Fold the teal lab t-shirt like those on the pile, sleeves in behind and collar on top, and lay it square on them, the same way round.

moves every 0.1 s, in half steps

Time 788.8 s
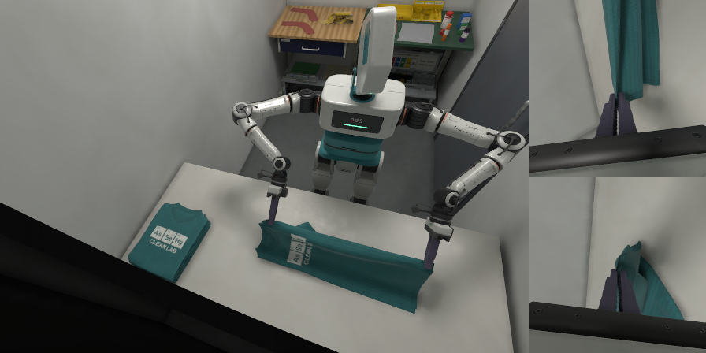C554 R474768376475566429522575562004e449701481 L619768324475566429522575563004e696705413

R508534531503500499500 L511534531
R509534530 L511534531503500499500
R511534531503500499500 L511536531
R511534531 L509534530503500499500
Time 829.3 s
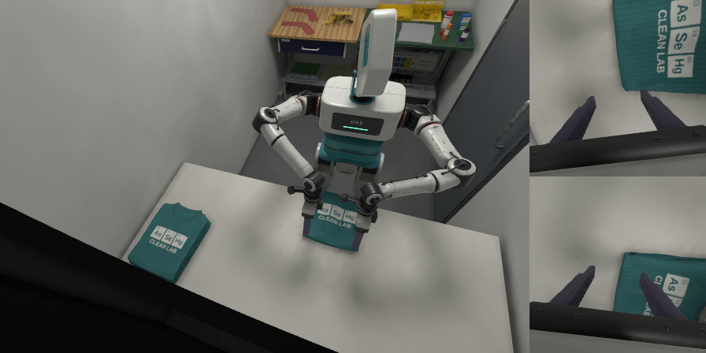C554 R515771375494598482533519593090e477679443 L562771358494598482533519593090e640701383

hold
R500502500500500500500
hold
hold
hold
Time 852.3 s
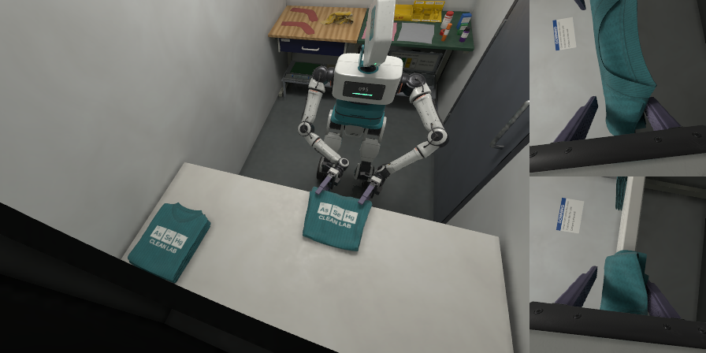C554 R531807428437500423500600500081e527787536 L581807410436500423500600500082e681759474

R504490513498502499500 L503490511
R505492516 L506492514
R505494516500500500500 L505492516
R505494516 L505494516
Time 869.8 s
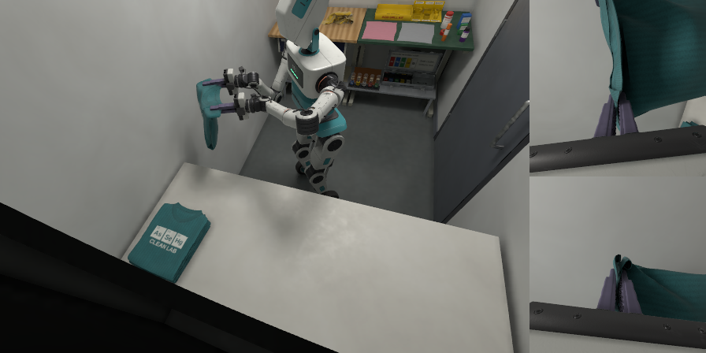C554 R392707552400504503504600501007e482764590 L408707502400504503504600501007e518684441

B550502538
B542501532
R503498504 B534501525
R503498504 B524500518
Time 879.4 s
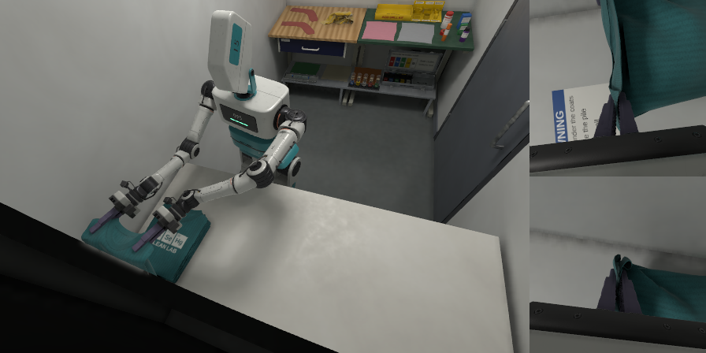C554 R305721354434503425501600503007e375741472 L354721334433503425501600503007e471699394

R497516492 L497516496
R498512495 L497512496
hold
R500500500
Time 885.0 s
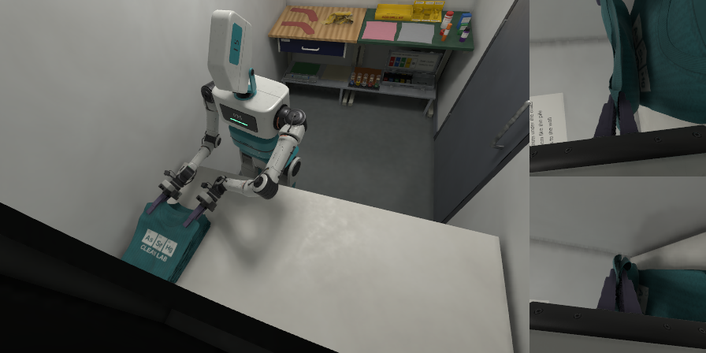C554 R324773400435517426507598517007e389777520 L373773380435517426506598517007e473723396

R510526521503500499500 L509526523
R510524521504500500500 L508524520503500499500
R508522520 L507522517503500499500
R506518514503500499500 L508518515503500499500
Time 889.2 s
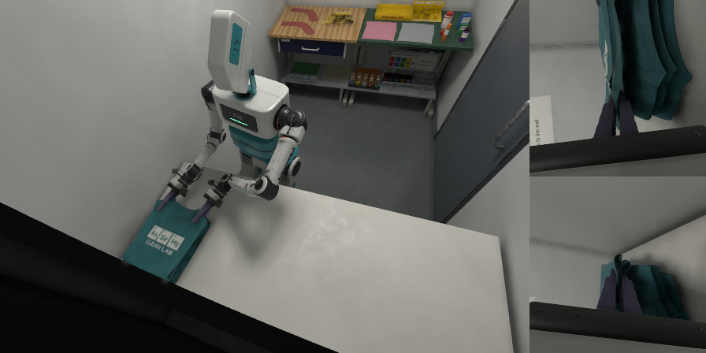C554 R329785410435522427509597522007e395779530 L378785391435523428509597522007e473731399

R502506505503500499500 L502504505
hold
hold
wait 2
R500500500500500500520 L500500500502500501520
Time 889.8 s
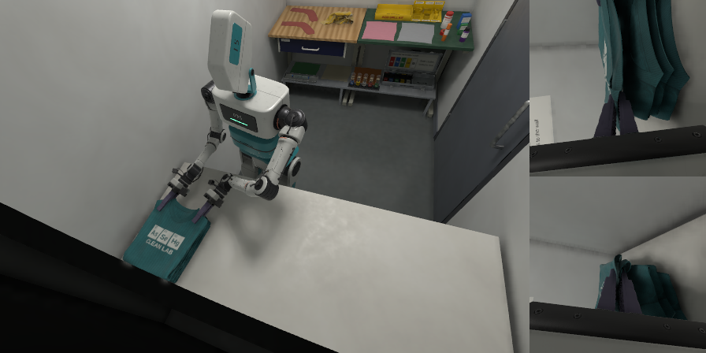C554 R329786411435523428509597523007e395779531 L378786391435523428509597522007e473732400

Le496494498
hold
hold
hold
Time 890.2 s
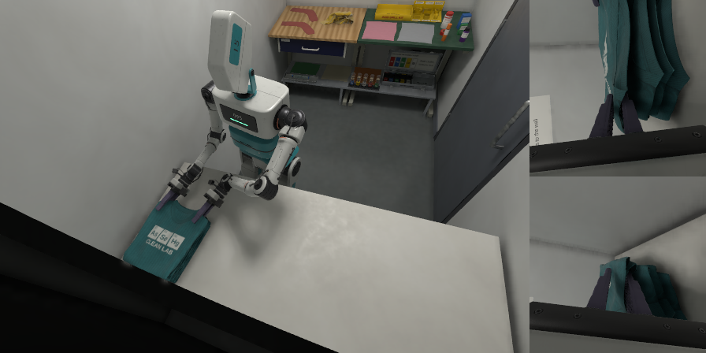C554 R329786411435523428509597523027e395779531 L378786391434523428508597523026e472731399

hold
L500500500
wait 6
R504500509498502499500 L504500509498500499500
R509500518 L509500518
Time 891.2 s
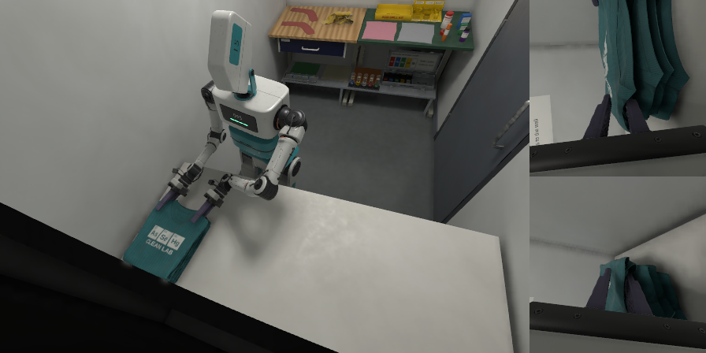C554 R329786411435523428509597522027e396779531 L378786392435523428509597523027e472731399

R514500530 L513500532
R517500541 L517500541
R521500547 L521502547
R522500550 L522502550e492510511
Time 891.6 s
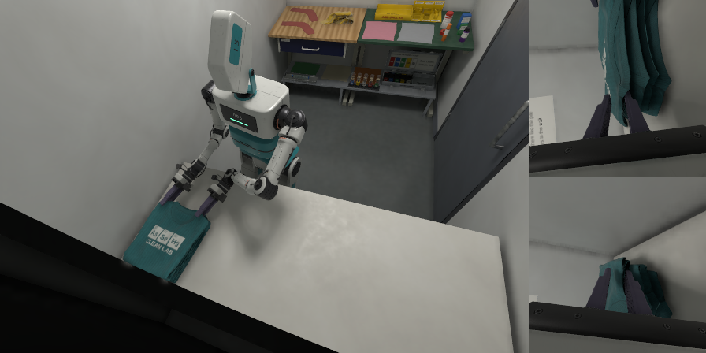C554 R333786420435523428510597522027e399779540 L382786400435523428509597522027e472734401

R522500550 L522500550
R522500550 L523498550
R522498550 L524498549
R522494548e531490545 L522496548
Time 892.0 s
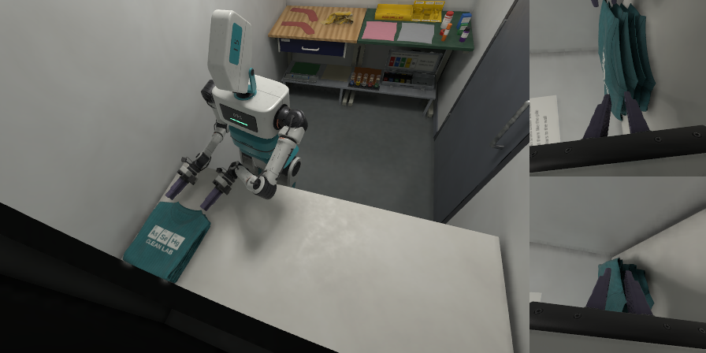C554 R338786431435523428510597522027e404777551 L387786411435523428509597522027e470737404

R523490543 L520492544
R521486538 L518486539e508524511
R514486530 L516486531e514526507
R510490521 L512490520e511518506
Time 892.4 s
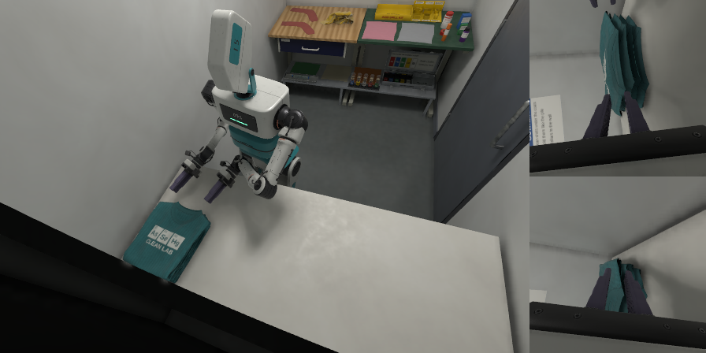C554 R342783439435523428510597522027e409774559 L392783420434523428509597523027e471742407

R504496509 L504494509498500499500e505510503
hold
hold
hold
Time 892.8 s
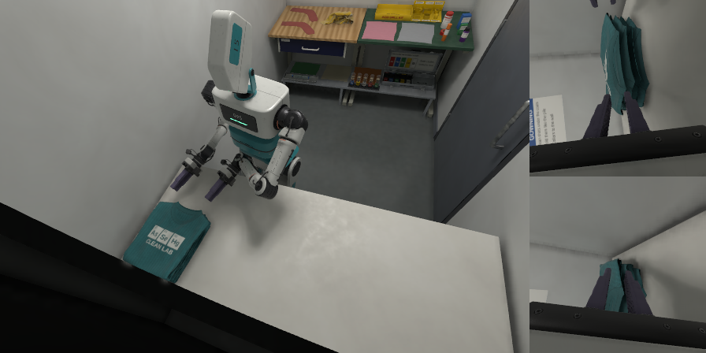C554 R343783440434523428510597522027e409774561 L392782421435523428510597522027e471743407

R502496501 L500494500503500499500
R502494501 L500486500508500497500
R504490500499500502500 L500478500511500497500
R504486500 L501472498512498495500
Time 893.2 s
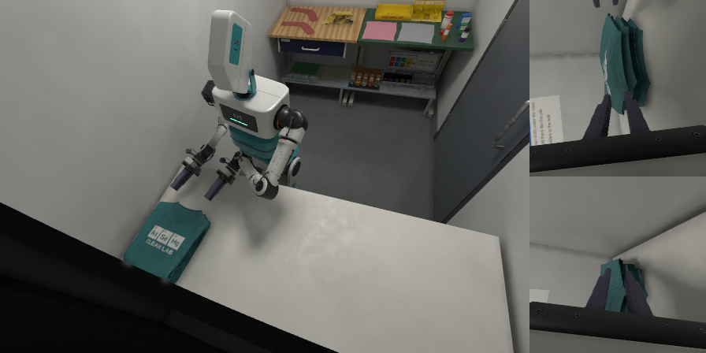C554 R343781440434522428509597522027e410773561 L392780421435527429511596527027e472742406

R504482500497500501500 L500464496517496493500
R506478501497502501516 L500458496521498490517
R507476499 L499454493521498490500
R507476499499500502533 L498452487520498492534e506470480
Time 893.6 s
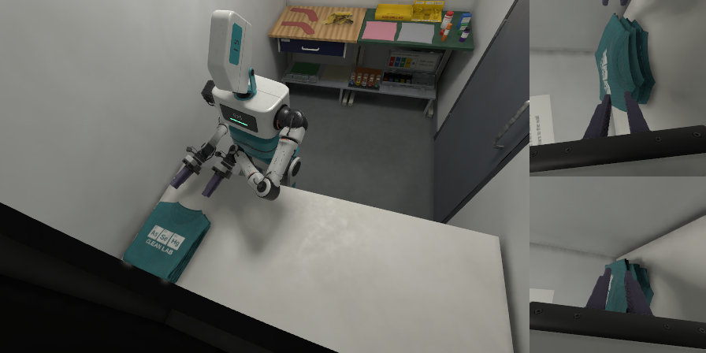C554 R345777441433521428509598520027e410774561 L392771420439542433517590541027e474737402

R507476499496500503500 L496452487520498492500e506468480
R506478501496500503540 L495452484523496491540e505470482
R506476501497500501529 L495452479523496491534
R506478501497502501527 L494452477521498490529
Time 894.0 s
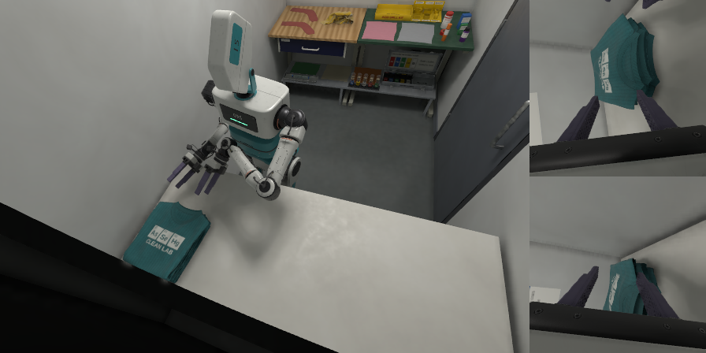C554 R346771441433519428507598518077e410773561 L391760416443556440522580555077e475731397

R507478499 L491452473521498490500
R507476499497500501516 L491454470522498493517
R507476499496500503500e509500496 L491452466522496493500
R506476501498502504517e514502494 L488452462521496490517
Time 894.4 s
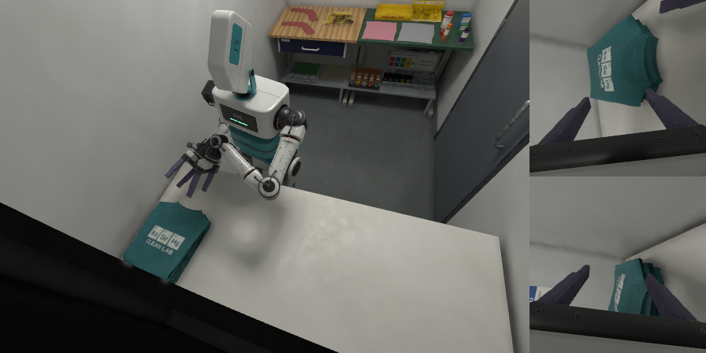C554 R348766441433516428506598516111e412774560 L389749410449569450525568568111e477725394

R506478501499502502500 L487452460521498490500
R507478499497500501500 L486452457520498492500
R507476499 L485452451520496492500
R506478501497500501500 L483452451520498492500
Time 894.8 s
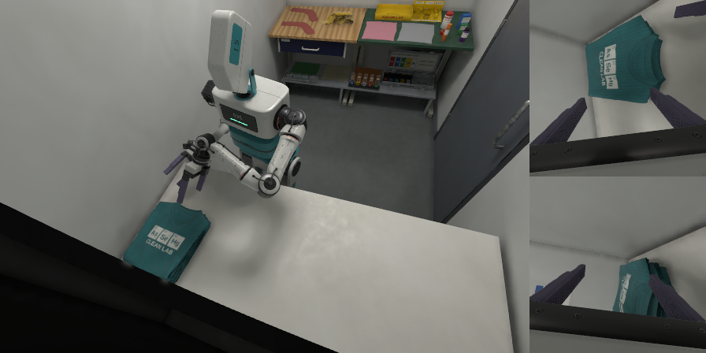C554 R349761441432515428505599515128e412774559 L386739400455580461528554579128e475717393

R504480500 L484458453517498493500
R504484500499502502500 L487466460514498494500
R504488500499502502500 L492474469511498497500
R503492499497500501500 L494482477505498498500
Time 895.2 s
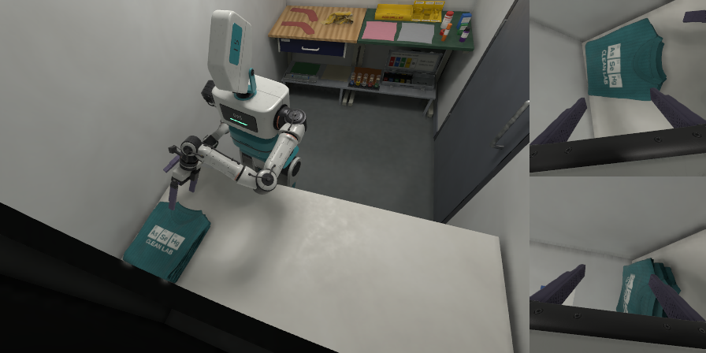C554 R350758441431513429505599514128e413775558 L383731391460587470530543585128e473710393

L495492488
L497496496500500500500
hold
hold
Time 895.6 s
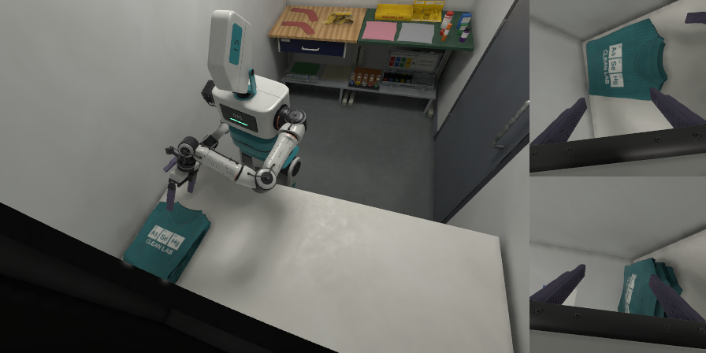C554 R351757441431512428504599513128e413775558 L383729390460587471530542586128e472709393

B499500500
B492500500
B479500500
R503496504 B465500500
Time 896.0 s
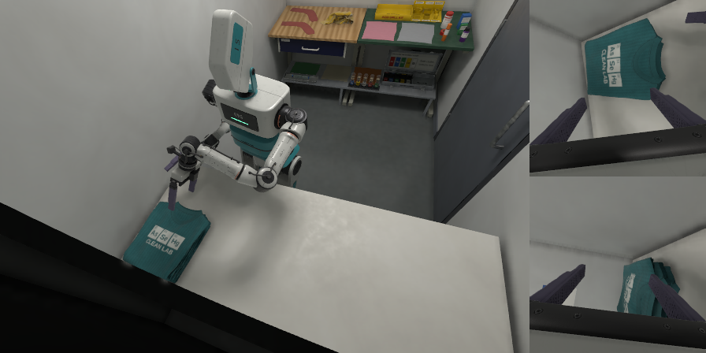C554 R352758443431513428505599513128e415775561 L385730392461587472530542586128e474709397

B454500500
B446500500
B442500500
B442500500
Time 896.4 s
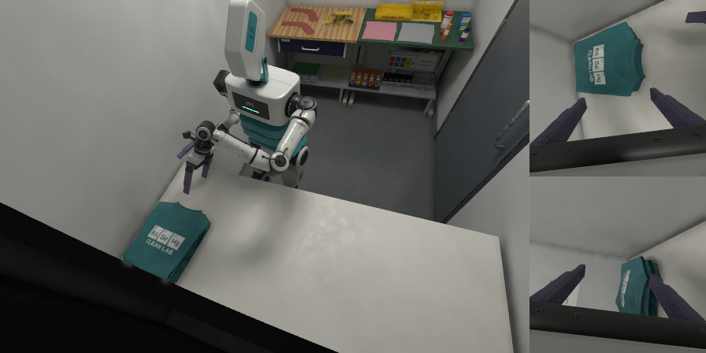C554 R366757463431512428504599513128e428774580 L398730412460587471530542586128e487709415

B446500500
B453500500
B464500500
B477500500
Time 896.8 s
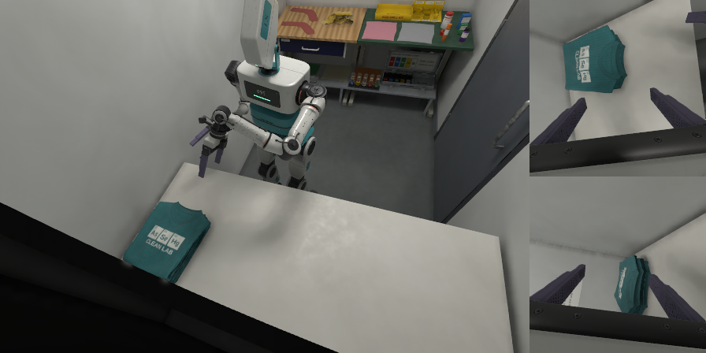C554 R378757481431512428504599513128e440774597 L410729429460587471530542585128e499709433

hold
hold
hold
hold
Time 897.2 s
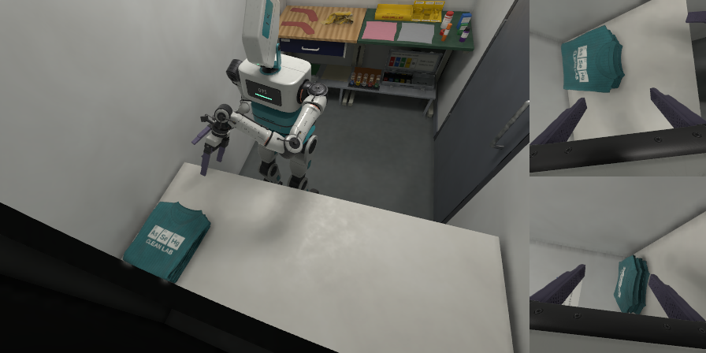C554 R379757482431512428504599513128e441774599 L411730430460587471530542586128e500709434

hold
hold
hold
hold
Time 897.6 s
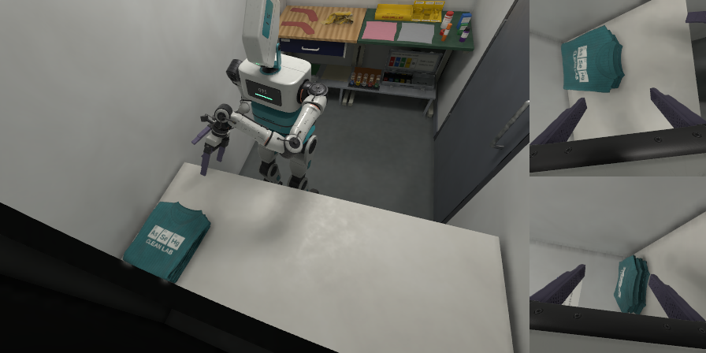C554 R379757482431512428504599513128e441774599 L411730431460587471530542586128e500709434

hold
hold
hold
hold
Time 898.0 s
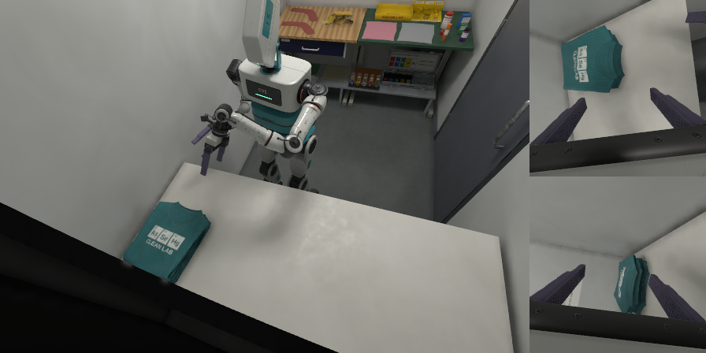C554 R379757482431512428504599513128e441774599 L411730431460587471530542586128e500709435

hold
hold
hold
hold
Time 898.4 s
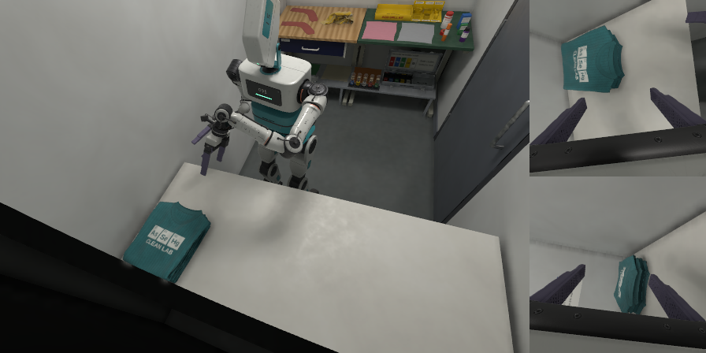C554 R379757482431512428504599513128e441774599 L411730431460587471530542586128e500709435

done
